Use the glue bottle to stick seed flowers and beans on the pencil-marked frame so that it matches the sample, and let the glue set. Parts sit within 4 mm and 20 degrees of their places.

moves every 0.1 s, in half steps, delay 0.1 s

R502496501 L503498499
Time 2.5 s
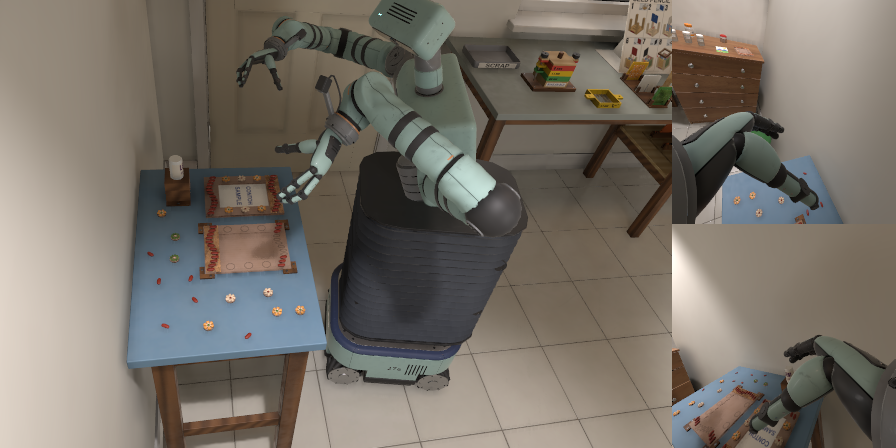C545 R478691561517549415408477468081t513490603i518589604m503590605e534706659 L497657437416555503486472595081t513510603i518411604m503411605e586647416

R504490500 L504490500e506486506
R507474500499500502500e504472500 L507474500499500502500e522456518
R507456500e510450499 L509458501e530430523
R506446501501500503500e509440496 L511446502501500503500e526418523
R506444501e509442493 L509444501e518420520
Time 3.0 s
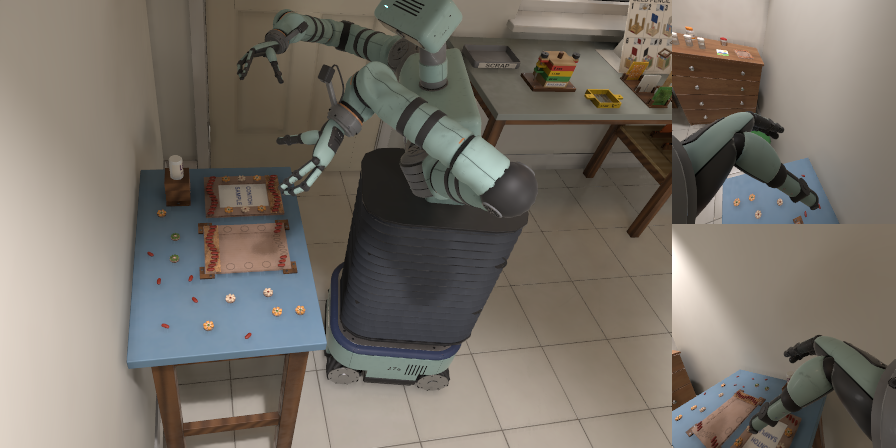C545 R478684561517549414408476468081t513490603i518589604m503590605e535700659 L498651437416554503486473595081t513510603i518411604m503411605e591638420

R502452501e509448493 L503452499e511428516
R497462501e510454492 L498462499e505436510
R497464501e510456492 L498462499e504438509
R500462500e510456492 L500460500e504436512
R502464501e508456491 L502462501e503436514
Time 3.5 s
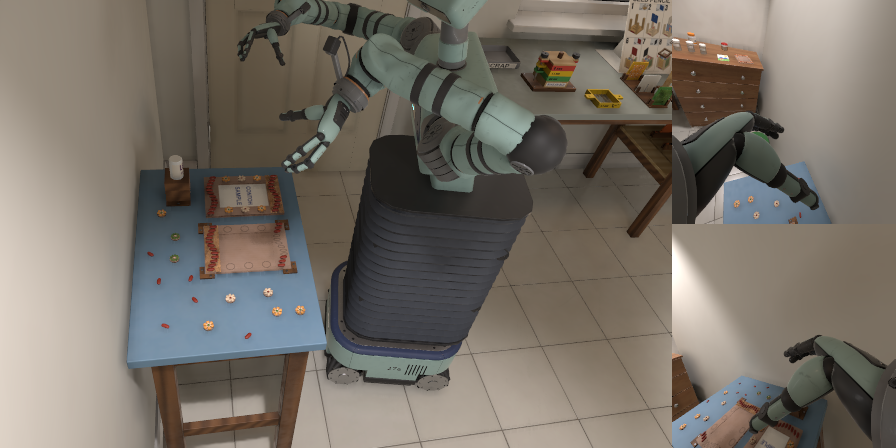C545 R478671561517549415408476468081t513490603i518589604m503590605e539682657 L498637437416554503486472595081t513510603i518411604m503411605e596615425

R500472500501500498500e510462492 L500472500501500498500e500438512
R500488500e504478493 L497488501e497454512
R497498501 Le498480511
hold
R500496500
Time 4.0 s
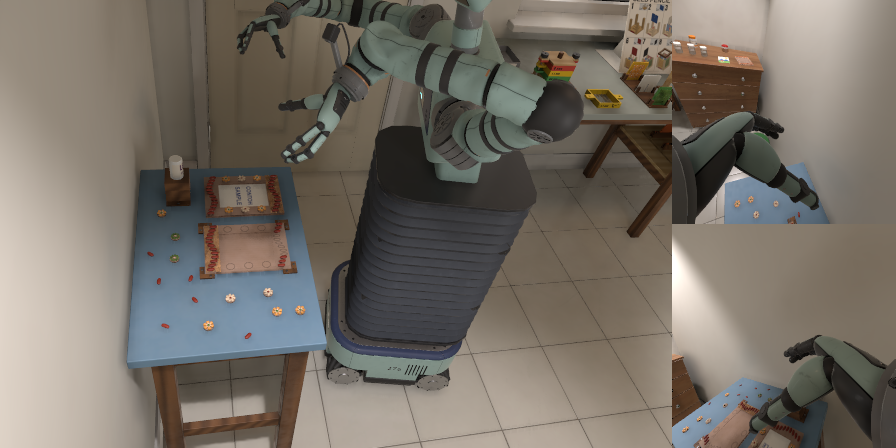C545 R478669561518549415408477468081t513490603i518589604m503590605e540677656 L497635437416555503485472595081t513510603i518411604m503411605e596605428

hold
hold
B501503501
B502511503
B504522506
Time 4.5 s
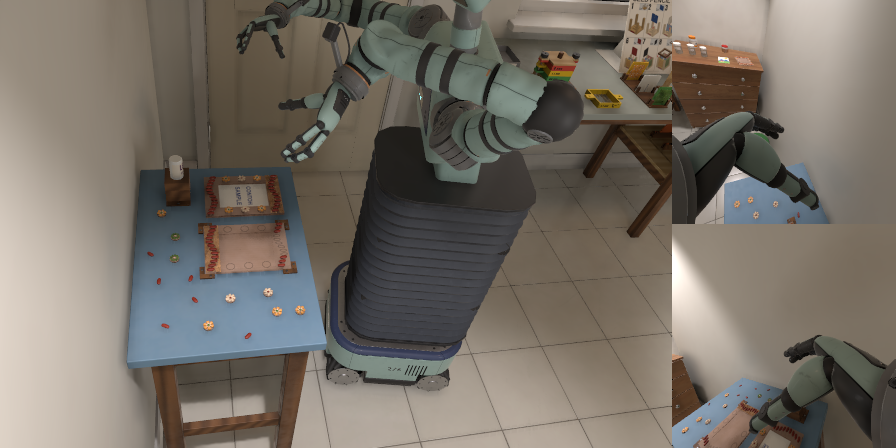C545 R477668560518549415408477468081t513490603i518589604m503590605e539677653 L497634436416554503485472595081t513510603i518411604m503411605e597605425

B506532510
B507541512
B508548514
B510555516
B511560518
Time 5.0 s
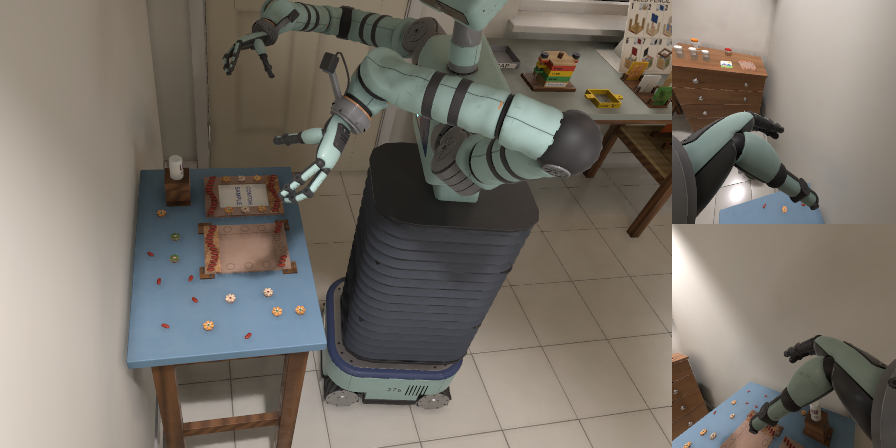C545 R472668529522549416410477463081t513490603i518589604m503590605e529677626 L498634406416555499480472594081t513510603i518411604m503411605e598605401

B511563519
B511565520
R504496498 B511565519
B511563519
B510560518
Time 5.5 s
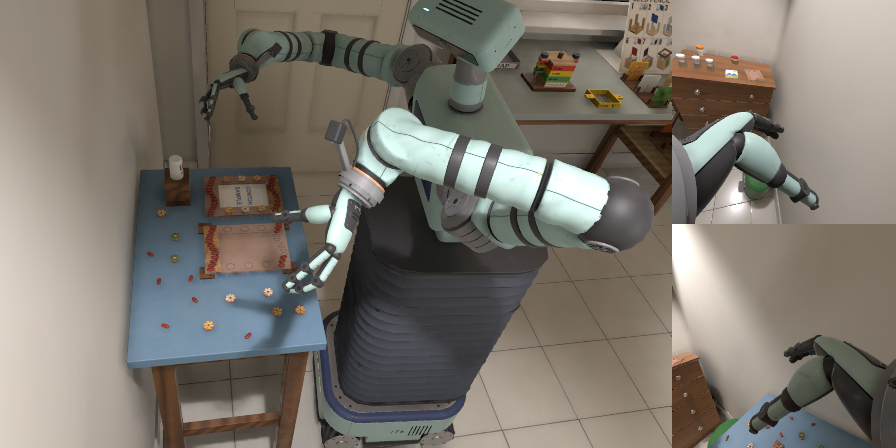C545 R468668488527549418412477457081t513490603i518589604m503590605e520677594 L501635367416555493474472592081t513510603i518411604m503411605e601605373

B510555516
B509548514
L502494507498500499500 B507539512
L502494510 B506530509
B504521506
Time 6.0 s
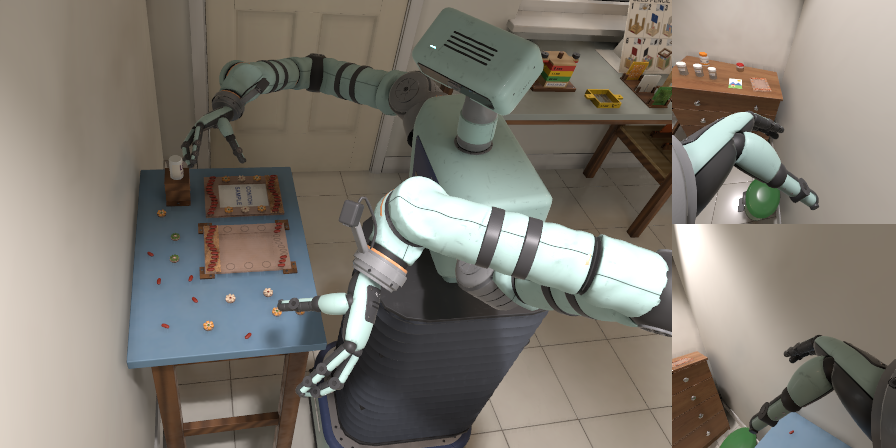C545 R466668451532550419415477452081t513490603i518589604m503590605e511677557 L507635333417555489469472591081t513510603i518411604m503411605e607605342

B502511503
hold
hold
hold
hold
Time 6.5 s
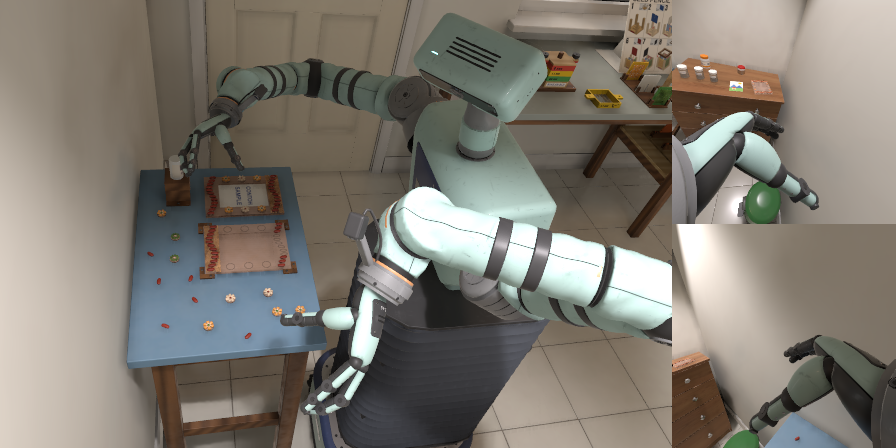C545 R466668449533549419415477452081t513490603i518589604m503590605e510677553 L508634331417555488468472591081t513510603i518411604m503411605e607605339

hold
hold
hold
hold
hold
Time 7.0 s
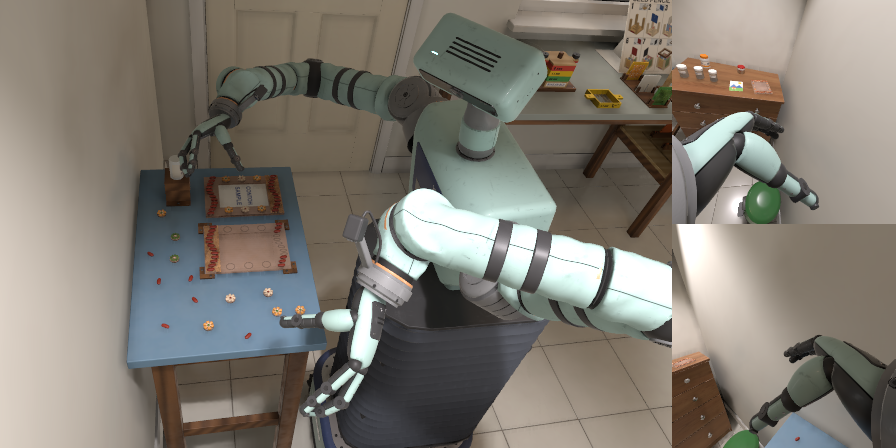C545 R466668449533549419415477452081t513490603i518589604m503590605e510677553 L508634331417555488468472591081t513510603i518411604m503411605e607605339

hold
E490503
E466510
E433520
E401530
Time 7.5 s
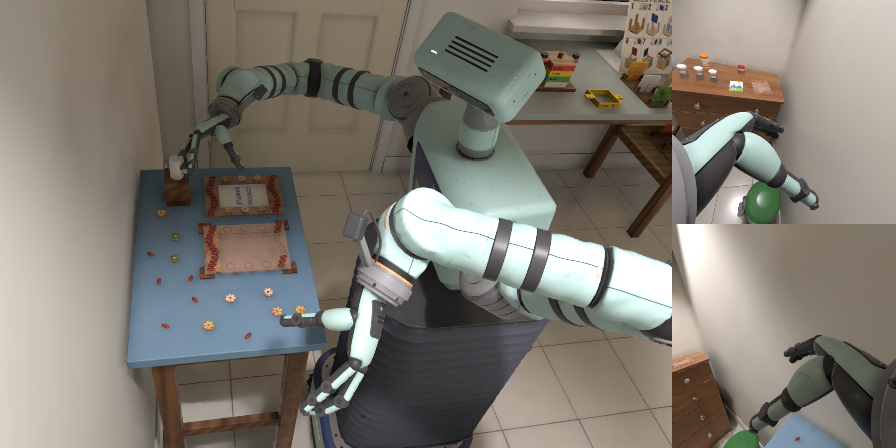C545 R466668449533549419415477452081t513490603i518589604m503590605e510677553 L507634331417555488468472591081t513510603i518411604m503411605e607605339

E380536
E373538
E383535
E409527
E445516
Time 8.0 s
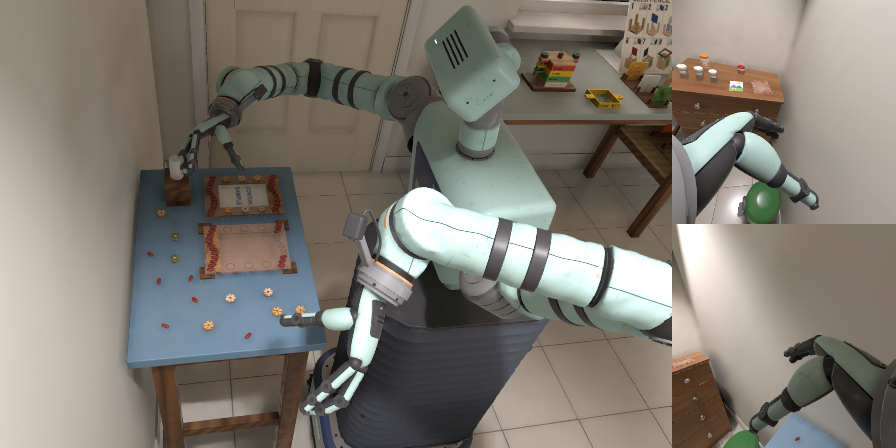C545 R466668449533549419415477452081t513490603i518589604m503590605e510677553 L507634331417555488468472591081t513510603i518411604m503411605e607605339

hold
hold
hold
hold
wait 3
R504496500498500496500
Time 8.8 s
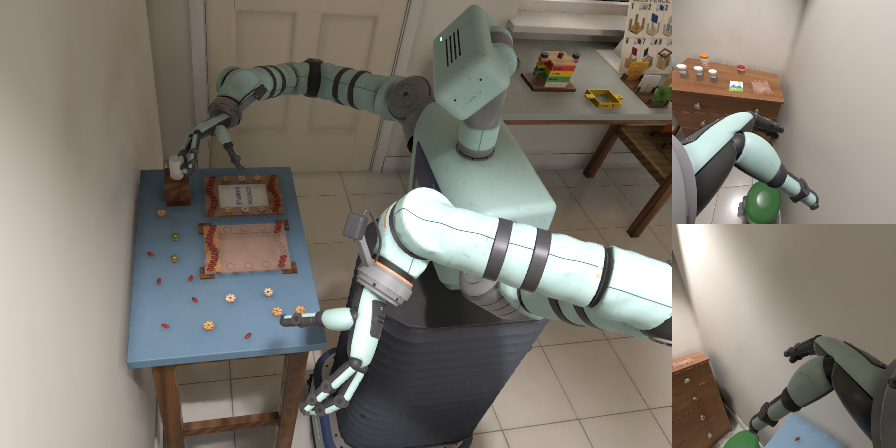C545 R466668449533549419415477452081t513490603i518589604m503590605e510677553 L507634331417555488468472591081t513510603i518411604m503411605e607605339

R508490501493500489500
R512482503487500479500e504500504
R516476502480502468500e505496507
R519468504472502455500e509500509
R519460508467500443500e511502511
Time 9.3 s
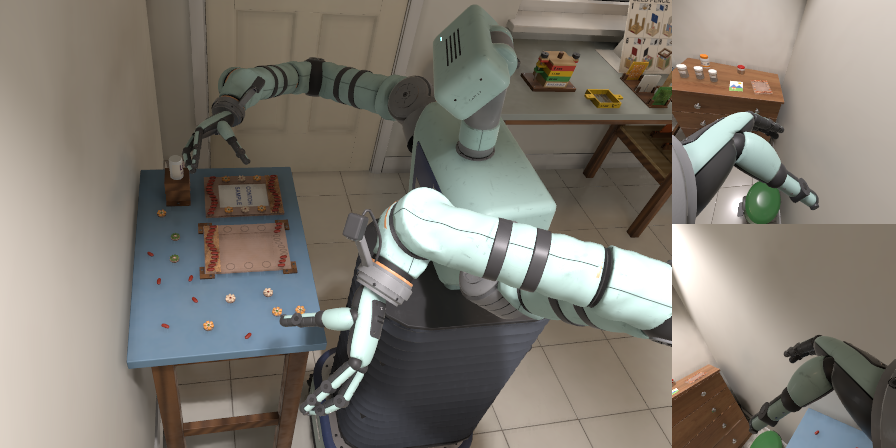C545 R469663449542527413411493455081t513490603i518589604m503590605e512677555 L508634331417555488468472591081t513510603i518411604m503411605e607605339

R516452512462500432500e514502512
R512450519458502420500e516504514
R505446526453502411500e518502516
R496448531450500401500e518502518
R484454538447498392500e520502518
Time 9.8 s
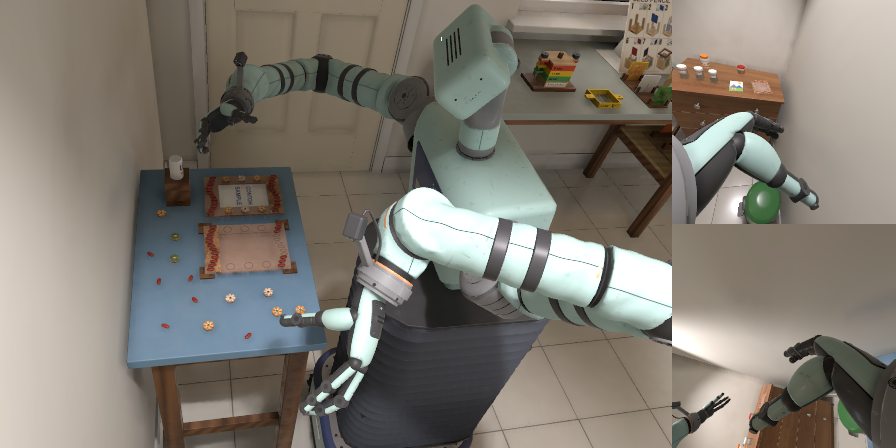C545 R470647455534458416426543449081t513490603i518589604m503590605e517677560 L508634331417555488468472591081t513510603i518411604m503411605e607605339

R473462543444496382500e522500518
R463476549443496376500e524500519
R460496549442496370500e524498519
R456514550440496368500e524496519
R452528552440502370500
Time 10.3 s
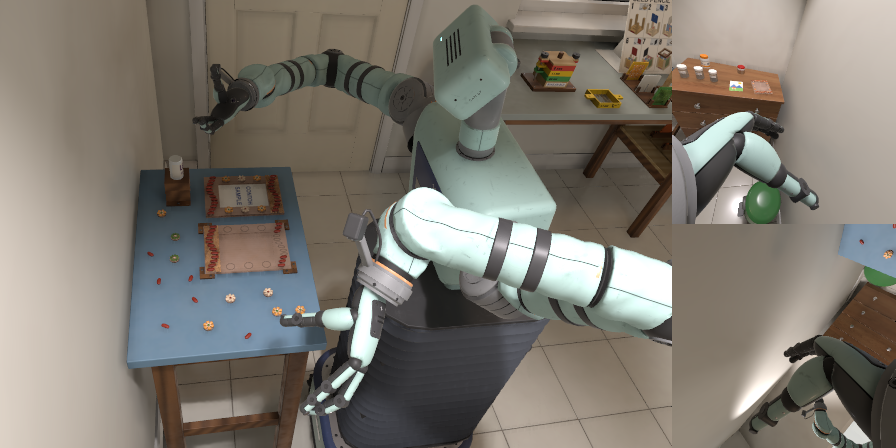C545 R457643469454426451499556417081t513490603i518589604m503590605e523675566 L508634331417555488468472591081t513510603i518411604m503411605e607605339

R450542554443510374500
R454554556447518379500
R464566553454522385500e513492511
R482574549459524390500e513492511
R503578542465524395500e511494507
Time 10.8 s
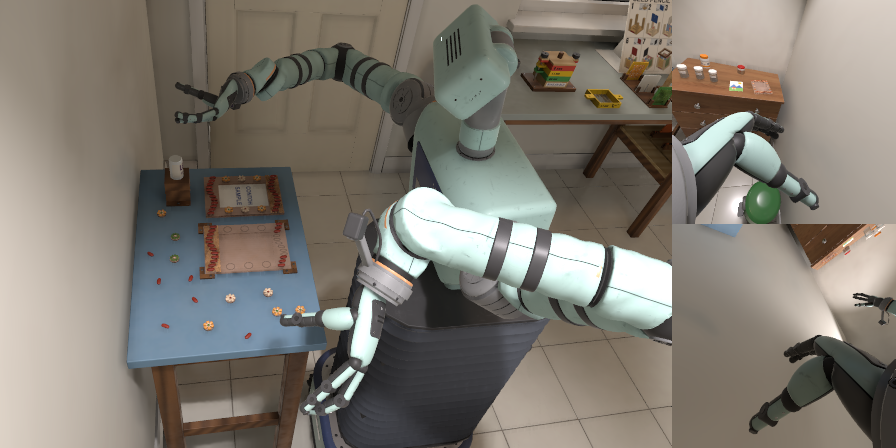C545 R444663485401504485515497401081t513490603i518589604m503590605e529673570 L507634331417555488468472591081t513510603i518411604m503411605e607605339

R519572538477522404500e509496505
R531566537488520413500e504492504
R536556536497518424500e502490504
R540542535504514435500e500492502
R544530531510508446500e498496500
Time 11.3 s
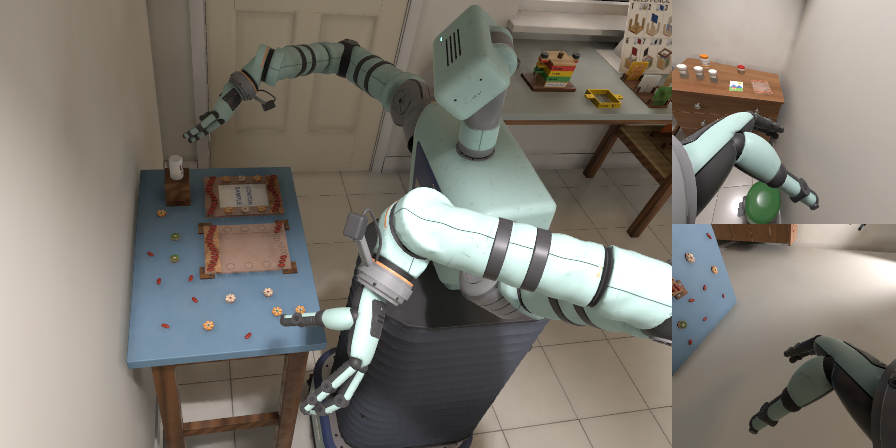C545 R452682496431572499487486402081t513490603i518589604m503590605e531671572 L507634331417555488468472591081t513510603i518411604m503411605e607605339

R545522525511504454500e498498500
R541514521508502463500e498496498
R534506518507500471500e498498498
R528502513506500479500e496498498
R519500508504500485500e496498498
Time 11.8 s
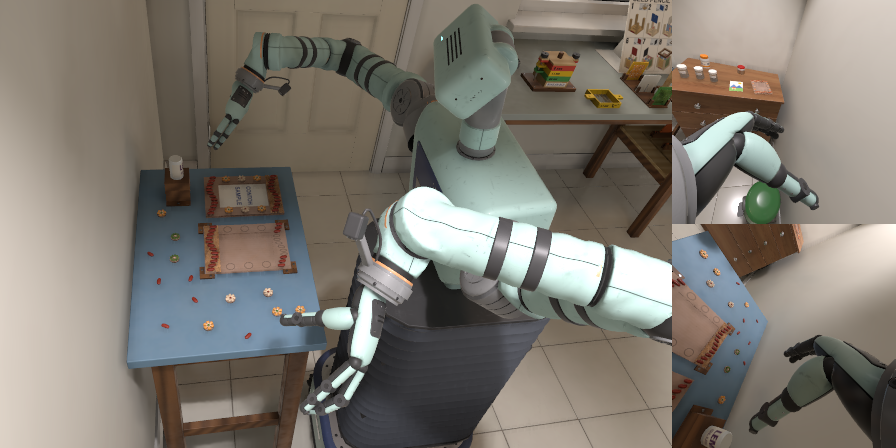C545 R463687502457590506483498401081t513490603i518589604m503590605e531671572 L508634331417555488468472591081t513510603i518411604m503411605e607605339

hold
hold
R504498500
hold
hold
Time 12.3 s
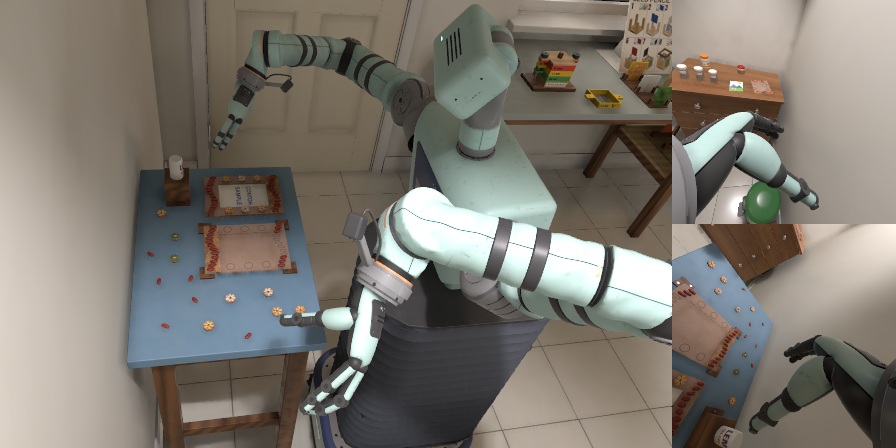C545 R464688502460591507483500401081t513490603i518589604m503590605e531670572 L508634331417555488468472591081t513510603i518411604m503411605e607605339

hold
hold
R502494500
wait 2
R498502504500498500500t500501501i500499501m500498500
R493508507t500507501i500493501m500493500
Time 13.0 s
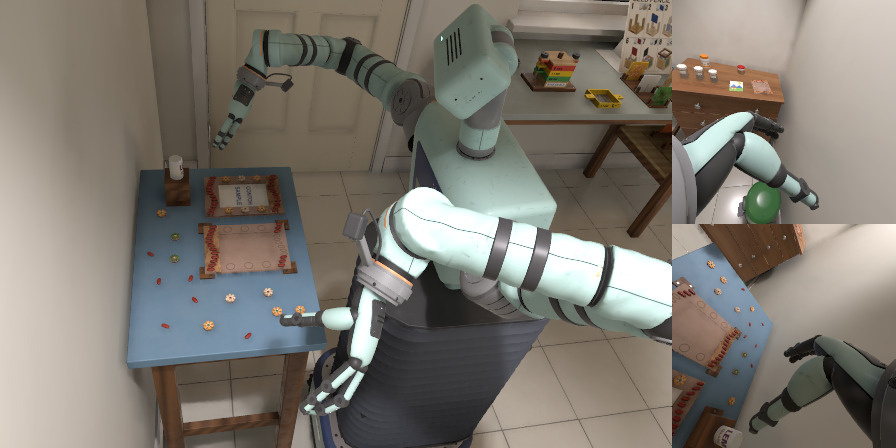C545 R464687502460591507483500401081t513490603i518589604m503590605e531670572 L508634331417555488468472591081t513510603i518411604m503411605e607605339

R481518512500498500500t500511501i500488501m500488500
R470528520500496500500t500514501i500490500m500488500
R459538527500496502500t500506500i500494499m500490500
R451548532500496502500t500505500i500500499m500495500
R444558537502494502500t500503500i500497500m500497500
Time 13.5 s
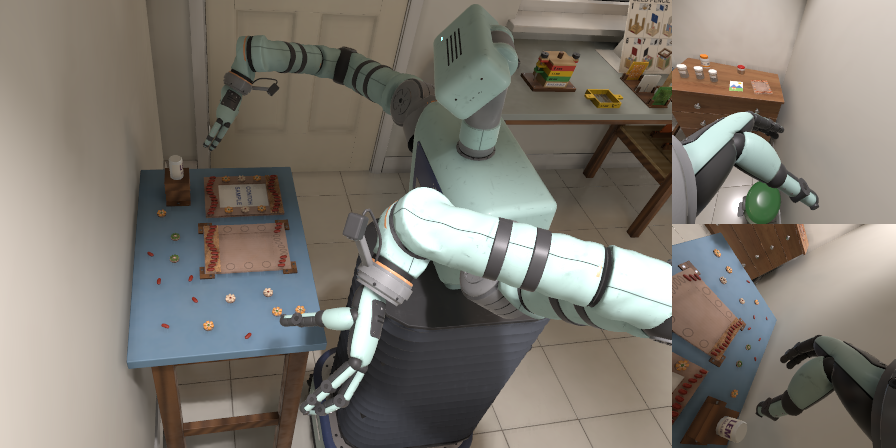C545 R455696507460591505487500401060t513503605i518575606m503575605e530676570 L507634331417555488468472591081t513510603i518411604m503411605e607605339

R440562537502494502500t500507500
R443562533500494502500t500502500i500499500
R451558528500496502500t500504500i500499500m500498500
R462550521502498502500t500498500m500499500
R471540513
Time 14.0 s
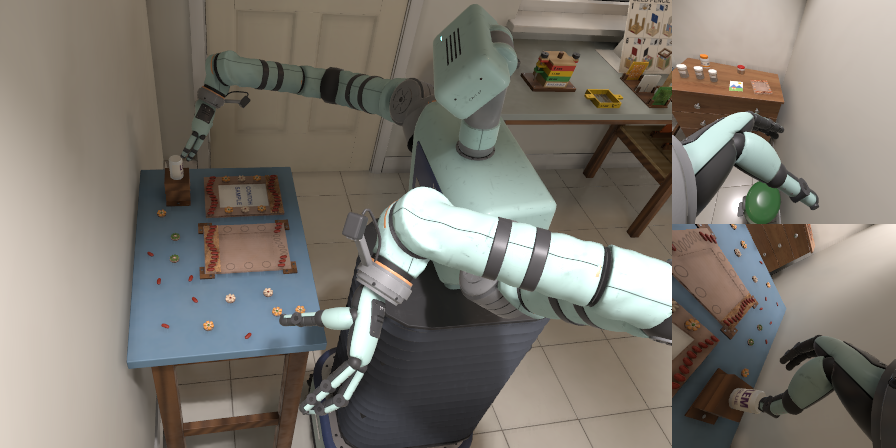C545 R439715516459591503493500400052t513508605i518573606m504572605e524688561 L507634331417555488468472591081t513510603i518411604m503411605e607605339

R483526506
R492516503t500499500
hold
hold
hold
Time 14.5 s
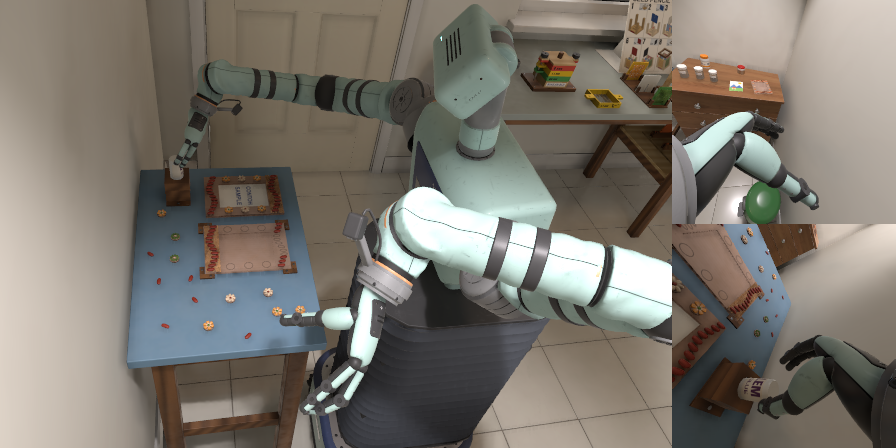C545 R436719518459591503492500400054t513506605i518573606m504572605e522690559 L508634331417555488468472591081t513510603i518411604m503411605e607605339

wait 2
R498502500
R496510500
R490522501
R486532502
R484536502
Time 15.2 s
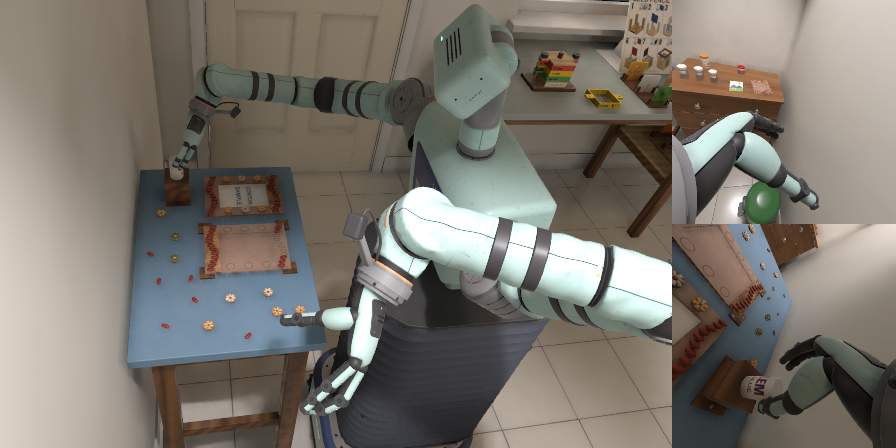C545 R435722518459591503492500400054t513506605i518573606m504572605e521691557 L508634331417555488468472591081t513510603i518411604m503411605e607605339

R484534502
R488524501
R494512501
R500504500
hold
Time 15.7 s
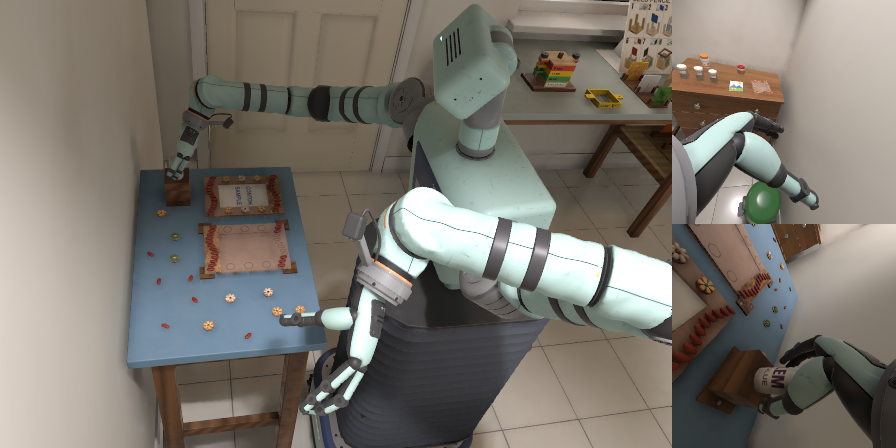C545 R431731518459591503492500400054t513506605i518573606m504572605e519694553 L507634331417555488468472591081t513510603i518411604m503411605e607605339

hold
Rt500502500i500499500m500497500
Rt500504500i500496500m500495500
Rt500504500m500495500
Rt500504500i500496500m500495500
Rt500504500i500496500m500495500
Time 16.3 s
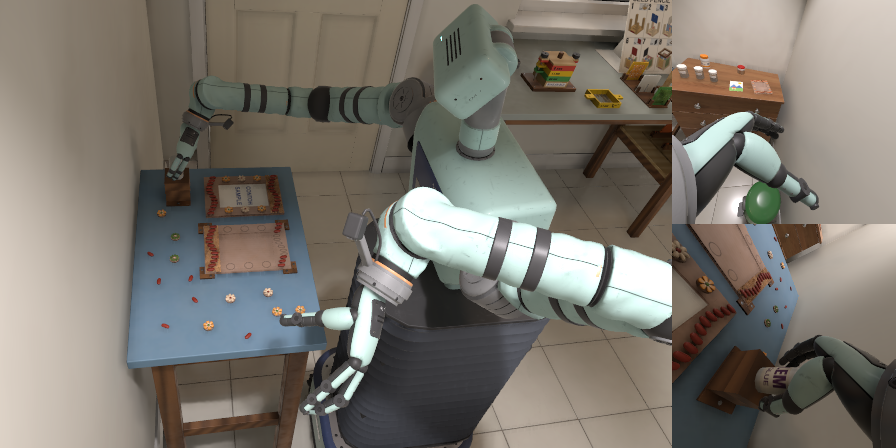C545 R431731518459591503492500400046t513509605i517569606m504567605e519695553 L507634331417555488468472591081t513510603i518411604m503411605e607605339

Rt500504500i500495500m500495500
Rt500504500i500495500m500495500
Rt500504500i500495500m500495500
Rt500504500i500494500m500495500
Rt500504500i500494500m500495500
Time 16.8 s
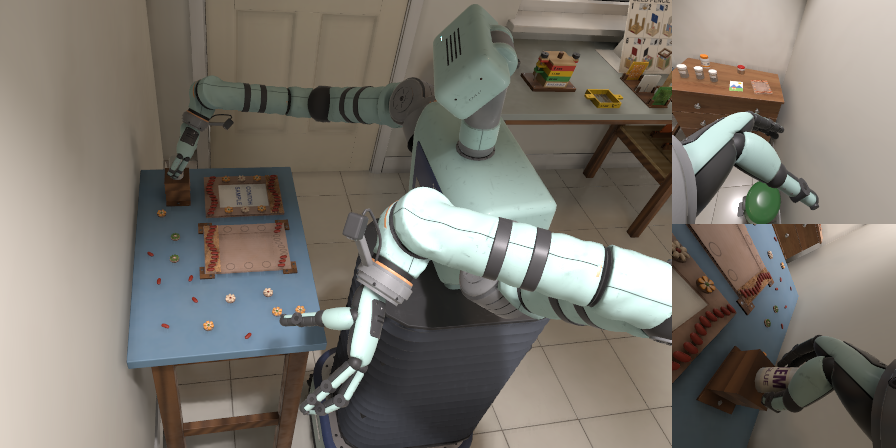C545 R431731518459591503492500400034t513515605i517562606m504560605e519695553 L507634331417555488468472591081t513510603i518411604m503411605e607605339

Rt500505500i500494500m500495500
Rt500502500i500494500m500495500
Rt500504499i500497499m500499499
Rt500510498i500493498m500497498
Rt501517496i500490497m500496498
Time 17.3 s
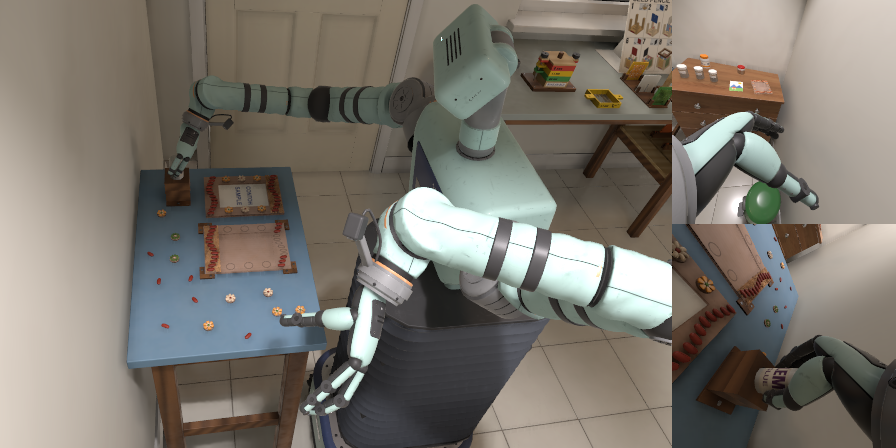C545 R431731518459591503492500400028t513516605i518557606m504556606e519695553 L508634331417555488468472591081t513510603i518411604m503411605e607605339

Rt501517496i500489497m500495498
Rt501518496i499488497m500494499
Rt501517496m500494498
hold
hold
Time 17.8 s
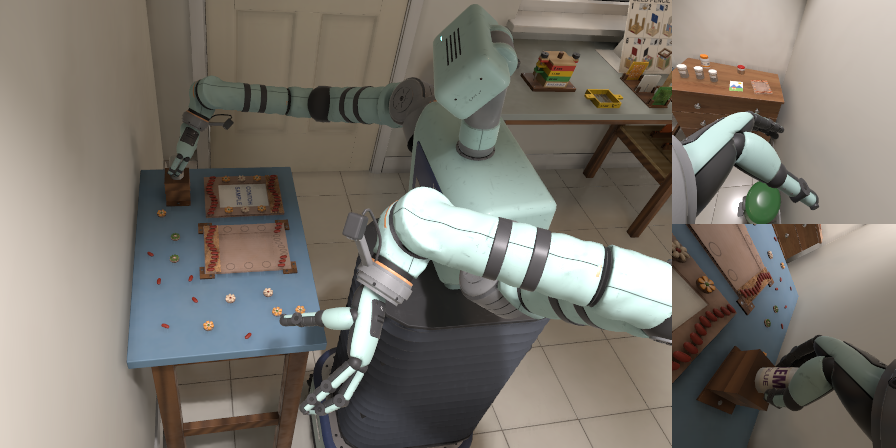C545 R431731518459591503492500400025t513518604i517557606m503556605e519695553 L507634331417555488468472591081t513510603i518411604m503411605e607605339

R502488500
R502478500
R502464500
R502450500
R502440500
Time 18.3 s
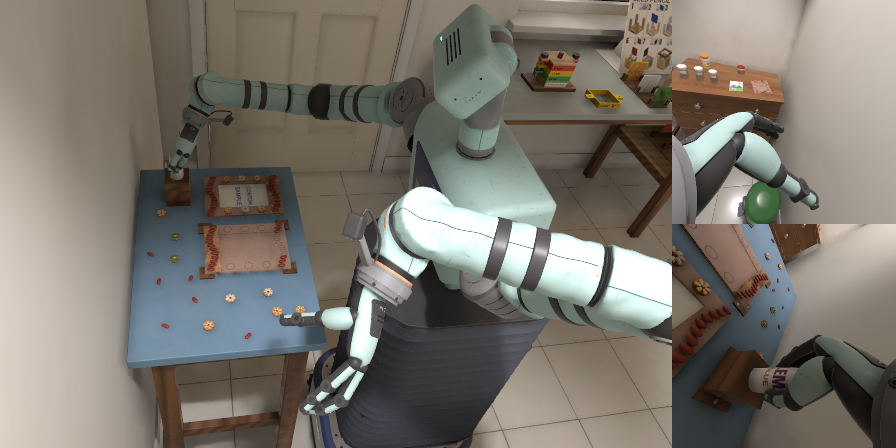C545 R431726518458591504492500400025t513518605i517557606m503555605e519692554 L507634331417555488468472591081t513510603i518411604m503411605e607605339

R502440500
R504450498
R509464493
R524474481500502500500
R541480469498506500500
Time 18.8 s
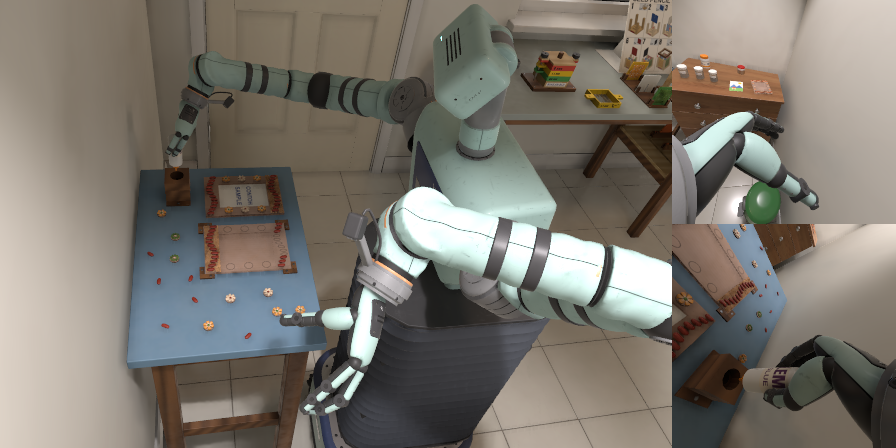C545 R432713517458591504492501400025t513518605i517557606m503555605e519686557 L507634331417555488468472591081t513510603i518411604m503411605e607605339

R555486457498508500500e529510521
R568492446500510500500e531512521
R577498436500512500500e532510518
R579504432500512498500
R577516434498512498500
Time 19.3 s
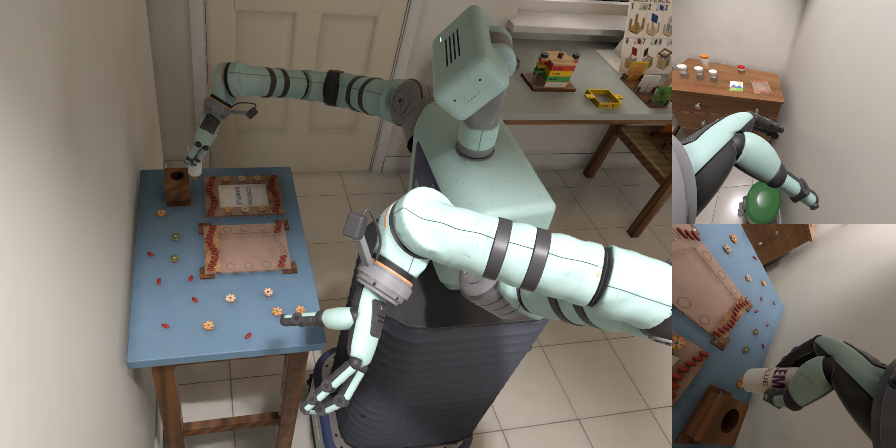C545 R449711503458591508482501402025t513518605i517557606m503555605e527688563 L507634331417555488468472591081t513510603i518411604m503411605e607605339

R572530441498510500500
R559542453500508500500
R544550465500506498500
R528552479
R515548488e520540485
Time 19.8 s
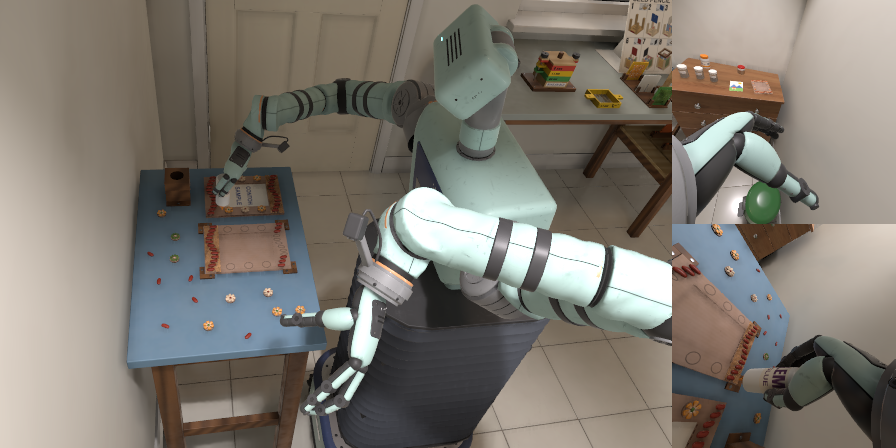C545 R464721491460591511474500403025t513518605i517557606m503555605e532695563 L508634331417555488468472591081t513510603i518411604m503411605e607605339

R507534495498500500500e515532488
R504520500
hold
R502498500
hold
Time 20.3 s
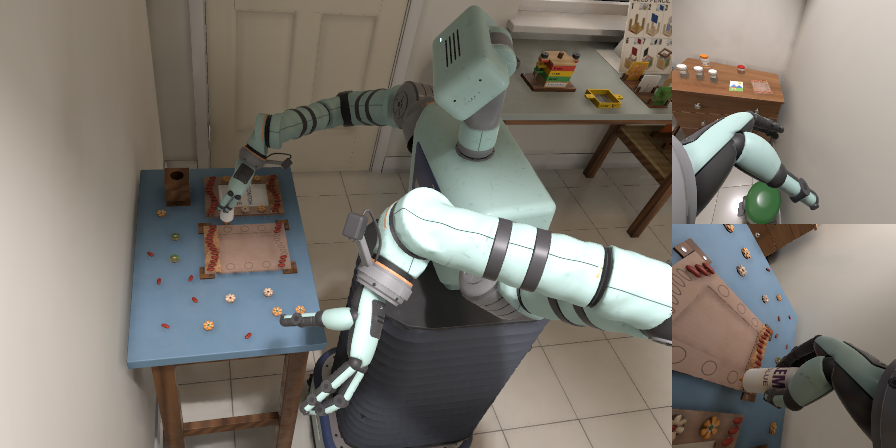C545 R466730490460591511474500403025t513518605i517557606m503555605e536701561 L507634331417555488468472591081t513510603i518411604m503411605e607605339

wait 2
R506500497500502500500
R508504497
R506510497
R504514500
R502508500
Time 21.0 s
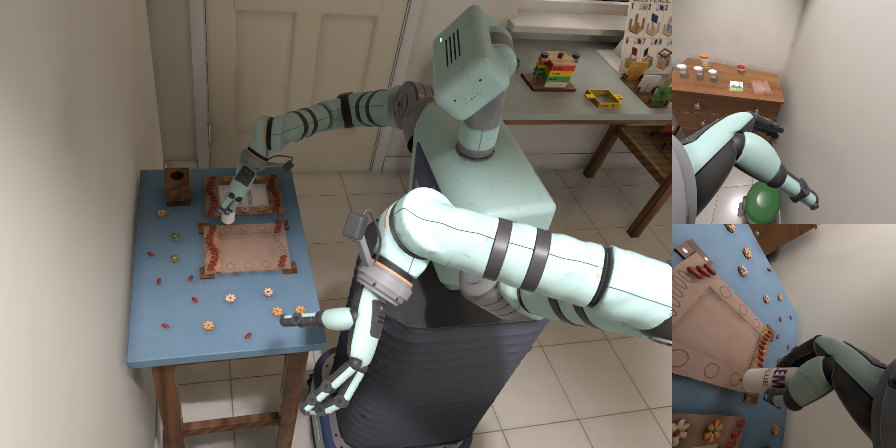C545 R467732489460591511473500404025t513518605i517557606m503555605e537703560 L508634331417555488468472591081t513510603i518411604m503411605e607605339

hold
R502488500
R506480501
R523482505502494500500
R539488507500486500500
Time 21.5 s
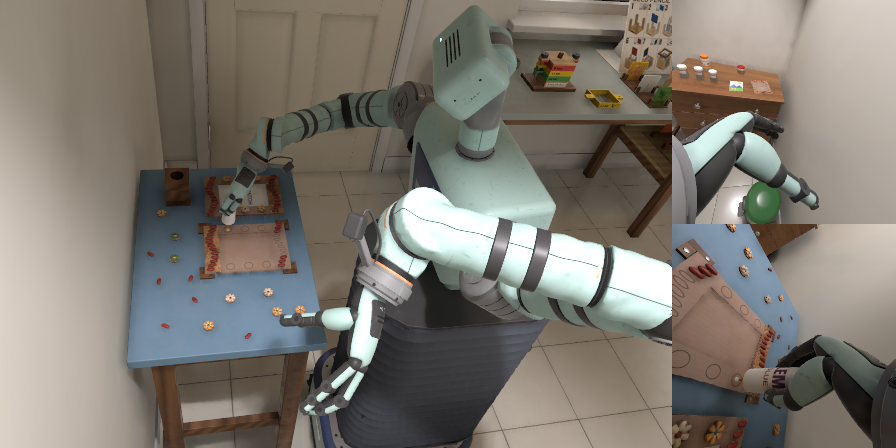C545 R467731489460591511473500404025t513518605i517557606m503555605e537702561 L507634331417555488468472591081t513510603i518411604m503411605e607605339

R547494508500484500500
R545502509500484500500
R527512507500490500500
R510516503
R502510500
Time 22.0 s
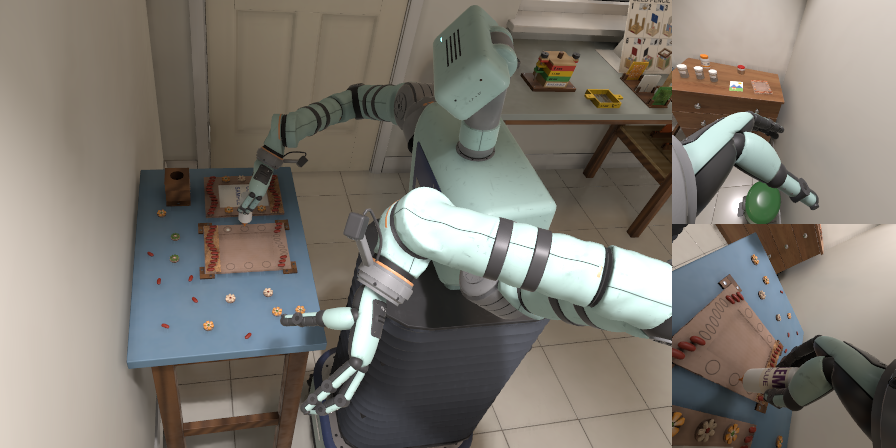C545 R477732491459591506485500401025t513518605i517557606m503555605e544699566 L508634331417555488468472591081t513510603i518411604m503411605e607605339

R500500500
R502488500
R506480501500498500500
R523482505500492500500e511490509
R539486507500486500500
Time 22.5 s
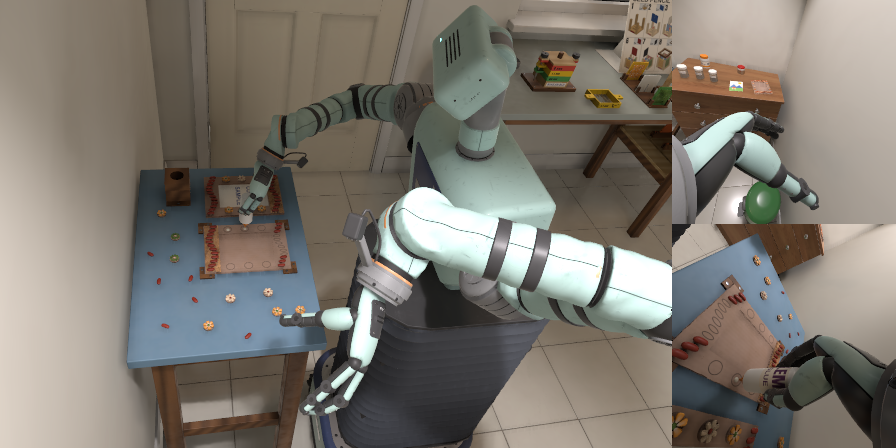C545 R478731491459591506487501401025t513518605i517557606m503555605e544698568 L507634331417555488468472591081t513510603i518411604m503411605e607605339

R547494508500484500500
R545504509500484500500
R529512505
R510514503
R500508500
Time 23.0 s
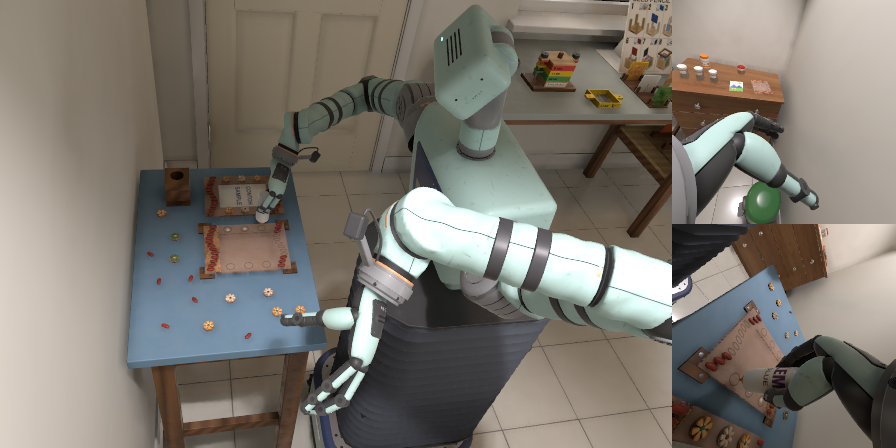C545 R488732493458591501498500400025t513518605i517557606m503555605e551695571 L508634331417555488468472591081t513510603i518411604m503411605e607605339

R500500500
R502490500
R506480499500498500500
R517480492500494500500
R530486482500490500500
